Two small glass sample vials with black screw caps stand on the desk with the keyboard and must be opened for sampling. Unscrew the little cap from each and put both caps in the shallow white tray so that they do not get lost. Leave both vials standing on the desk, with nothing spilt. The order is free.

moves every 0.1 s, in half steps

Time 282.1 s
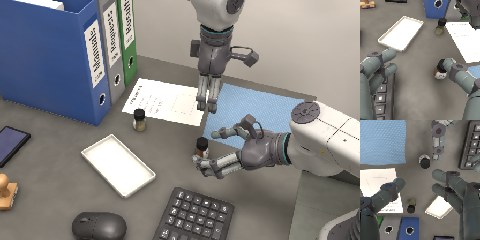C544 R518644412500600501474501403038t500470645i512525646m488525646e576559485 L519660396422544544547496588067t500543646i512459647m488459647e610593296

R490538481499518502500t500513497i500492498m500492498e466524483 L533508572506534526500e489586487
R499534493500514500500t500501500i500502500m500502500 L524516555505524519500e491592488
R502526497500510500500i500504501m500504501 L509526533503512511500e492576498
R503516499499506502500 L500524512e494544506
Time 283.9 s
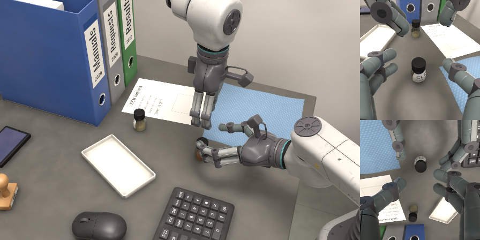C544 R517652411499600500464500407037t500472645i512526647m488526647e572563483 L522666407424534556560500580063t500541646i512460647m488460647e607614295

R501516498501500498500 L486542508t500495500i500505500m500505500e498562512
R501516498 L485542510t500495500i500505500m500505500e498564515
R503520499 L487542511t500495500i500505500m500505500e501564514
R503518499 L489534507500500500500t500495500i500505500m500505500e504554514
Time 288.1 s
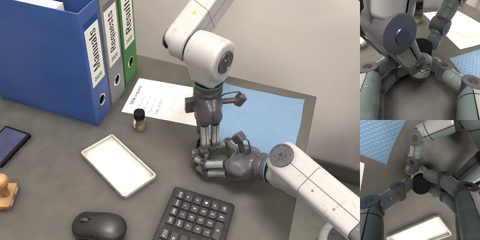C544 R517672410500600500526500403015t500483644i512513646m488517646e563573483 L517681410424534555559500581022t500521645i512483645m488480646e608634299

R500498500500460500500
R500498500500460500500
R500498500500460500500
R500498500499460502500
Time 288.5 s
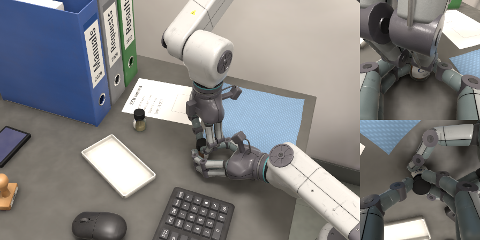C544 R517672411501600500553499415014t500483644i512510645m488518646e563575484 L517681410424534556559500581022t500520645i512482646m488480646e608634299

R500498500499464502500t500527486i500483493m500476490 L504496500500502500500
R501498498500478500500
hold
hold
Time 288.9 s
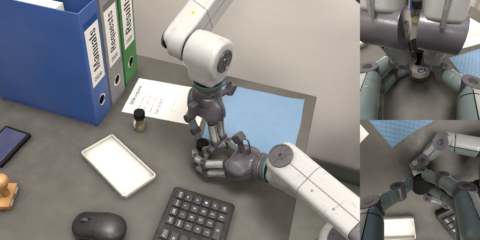C544 R517672411501600500567499426014t500483644i512510645m488518646e563576485 L517681410425535556560500580022t500520645i512482646m488479646e608633299

R500498500499474502500
R498496499499442502500
R498496499502418501500e489522503
R496496500502402501500
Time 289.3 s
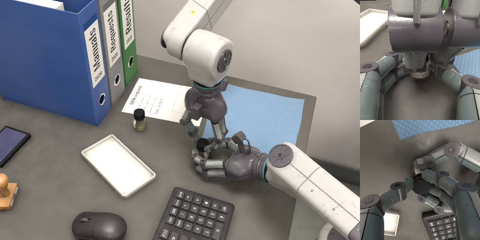C544 R516672411501600500590499456014t500484644i512511645m488518646e562578486 L517681410425535556560500580022t500520645i512482646m488479646e608633299

R497496498499396502500
R497494498499394502500
R498494496499394502500i500483492m500475489
R498494496499394502500e489522499
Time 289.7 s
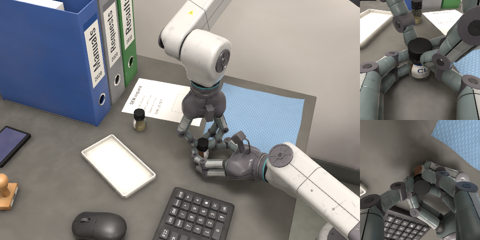C544 R515672411501600500594499534014t500484644i512511645m488519646e561581487 L517681410425535556560500580022t500520645i512482646m488479646e608633299

R498494495499394502500
R500494496499392502500
R500494496499392502500
R501494494499396502500e490518494
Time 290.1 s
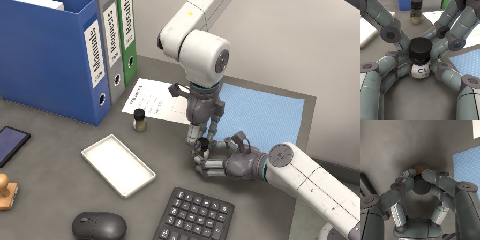C544 R515672410501600500541500591014t500484644i512511645m488518646e560584488 L517681410425535556560500580022t500520645i512482646m488479646e608633299

R501494494499394502500
R503494495497392501500
R505494496497392501500
R505494496497392501500e495516502
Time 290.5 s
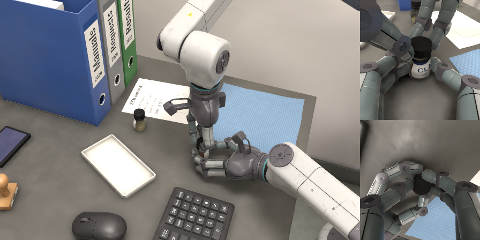C544 R515672409501600500463500593014t500484644i512511645m488518646e560587489 L517681410425535556560500580022t500520645i512482646m488479646e608633299

R505494496499394502500
R505496498499394502500
R505494498498392499500i500484493m500474488e494516499
R507494499498394499500
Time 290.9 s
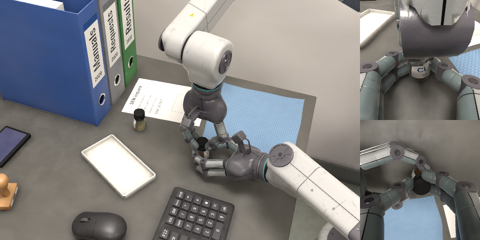C544 R516671409500600500408500539014t500484644i512510645m488518646e559589490 L517681410425535556560500580022t500520645i512482646m488479646e608633299

R506496501499392502500
R506494501499400502500
R504490500500424500500
R503488499500452500500e494508494
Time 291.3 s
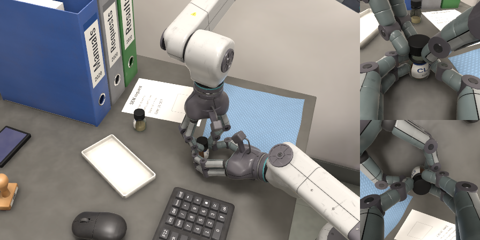C544 R517671409500600500405500469014t500484644i512510645m488518646e560591491 L517681410425535556560500580022t500520645i512482646m488479646e608633299

R503490499500476500500
R502496501500492500500
hold
R503496499
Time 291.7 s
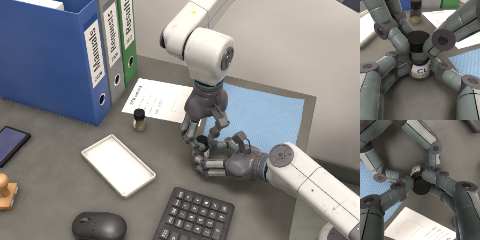C544 R517670409500600499409500458014t500484644i512510645m488518646e560591491 L517681410425535556560500580022t500520645i512482646m488479646e608633299

hold
hold
R500474500500522500500 Lt500484494i500511497m500513496
R490452497502546501500 Lt500501500i500501500m500501500
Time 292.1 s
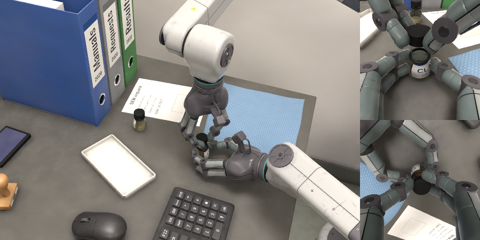C544 R516667409500600499405500469014t500484644i512510645m488518646e560591491 L517681410425535556560500580023t500521645i512482646m488479646e608633299

R463452488503568499500 Li500499500m500499500
R432468478501584498500 Lt500501500i500499500m500499500
R407490470500592500500e463500424 Lt500501500i500498500m500498500
R392506467502596501500 Lt500502500i500498500m500498500
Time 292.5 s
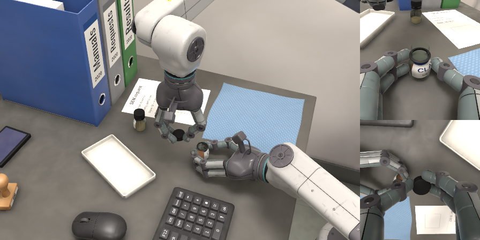C544 R500662404501600500405501531014t500484644i512510645m488518646e556587481 L517681410425535556560500580028t500524646i512480646m488477647e608633299

R387514468502596501500 Lt500508500i500490500m500492500
R391512468501592503500 Lt500514500i500485500m500487500
R414526474500584504500 Lt500517500i500482500m500483500
R440542480500574504500i500485493m500473487e474558432 Li500486500
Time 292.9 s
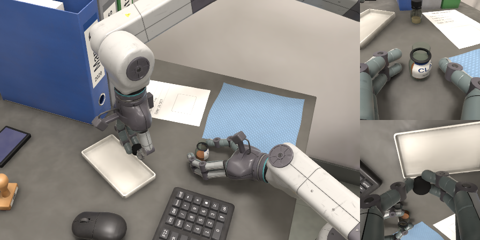C544 R478668397501600501444500583014t500484644i512510645m488518646e549591461 L517681410425534556560500580058t500538646i512464647m488463647e608633299

R460554489499556502500e477572455 L506484497
R481558496499536502500e483568474 L511466493
R494552499501520503500e490556485 L518446489
R500534500e495538488 L520430486t500501500
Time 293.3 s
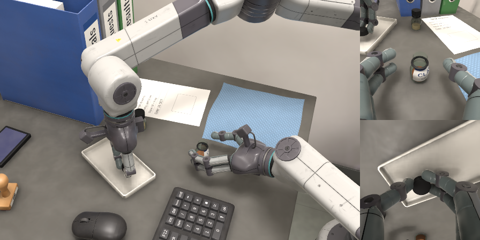C544 R474680396500600500466500594014t500484644i512510645m488518646e546603456 L519673408425534556560500580067t500542646i512458647m488458647e608629296

R504522500 L535436483500502500500
L549450482
L560472483500504500500
R503498499 L563492485500506500500
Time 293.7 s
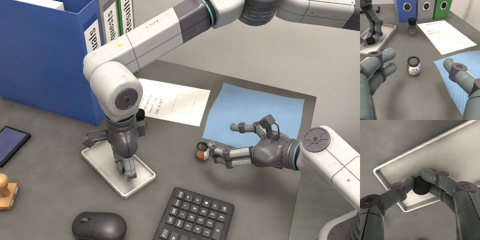C544 R474682396500600500466500594014t500484644i512510645m488518646e546605456 L530664405426535558562500579068t500543646i512458647m488458647e612623288

L557504489
L544504491502504501500
L528502495
Ri500486494
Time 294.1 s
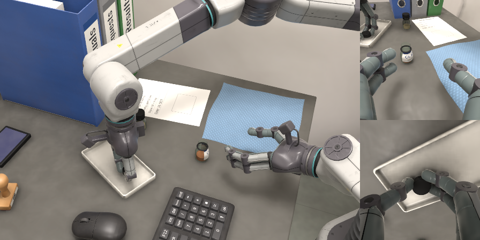C544 R474682396500600501465499594014t500484644i512510645m488518646e546605456 L538666403427534560564500577068t500543646i512458647m488458647e616626283

L503496499
hold
Rt500524488i500487495m500475489
Rt500511496i500494498m500488496
Rt500499500i500500499m500500501
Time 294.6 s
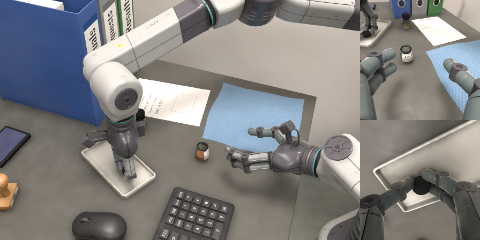C544 R474682396500600501465499594014t500483644i512511646m488518646e546605456 L538665403427534560564500577068t500543646i512458647m488458647e616626283

Rt500499500i500501500m500501500
Rt500499500i500501500m500502500
Rt500499499i500502500m500503500
Rt500497500i500504500m500504500
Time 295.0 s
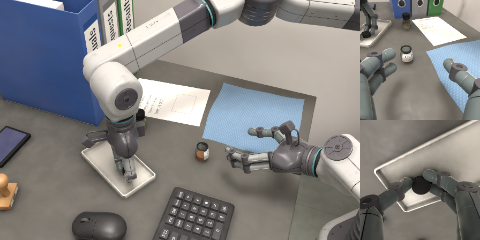C544 R474682396500600500465500594019t500480645i512513646m488520646e546605456 L538665403427534560564500577068t500543646i512458647m488458647e616626283

Rt500491500i500515500m500510500
Rt500489500i500517500m500512500
Rt500489500i500516500m500511500
Rt500492501i500511500m500508501
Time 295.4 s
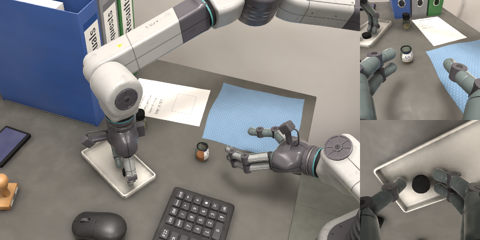C544 R474682396500600500465500594041t500470645i512528646m488530646e546605456 L538665403427534560564500577068t500543646i512458647m488458647e616626283

R503482502t500500501i500503501m500500501
R503462502t500507499i500495500m500496500
R503452502500510500500t500518495i500484497m500486497
R505458503500526500500t500500501i500500501m500499500
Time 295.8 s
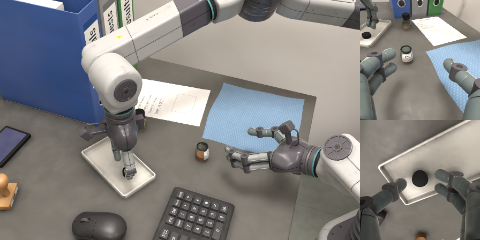C544 R474676397500600501468500595034t500475644i512526646m488527646e546602457 L538665403427534560564500577068t500543646i512458647m488458647e616626283

R505462507500550500500t500496502i500501501m500500501
R504464509500574500500
R505458512500592500500e502490501
R507456513500600500500e502490504
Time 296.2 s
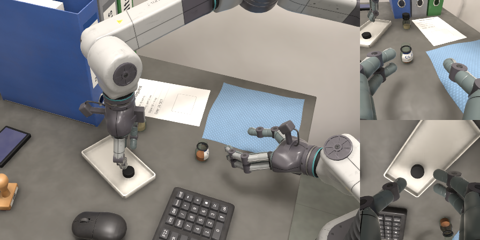C544 R474668399500600500518500598038t500472646i512527647m488527647e547598459 L538665403427534560564500577068t500543646i512458647m488458647e616626283

R506460517499604502500e502486505
R505460519501604503500e506482506
R508464523501606503500e505484507
R509468526499606502500e504486509
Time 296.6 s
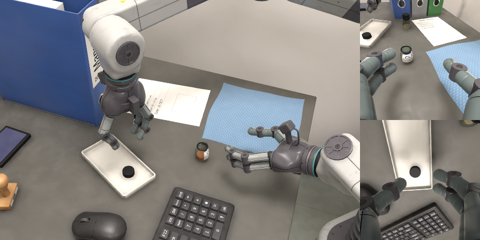C544 R475660403498600500582501557038t500472646i512527647m488527647e549593463 L538665403427534560564500577068t500543646i512458647m488458647e615626282

R508476530499604502500e506490515
R507476532499604502500
R509482537498604503500
R508484539498606503500
